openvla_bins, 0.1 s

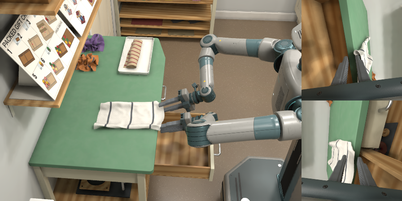R 65 38 1974, -89 28 36, 44 68 59, 34. L 58 146 1882, -94 18 29, -33 -71 -63, 22. Base. Camera 2195, -2 -73 -69

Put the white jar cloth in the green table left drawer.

128 128 128 129 128 128 0 128 128 128 128 128 128 43 128 128 128
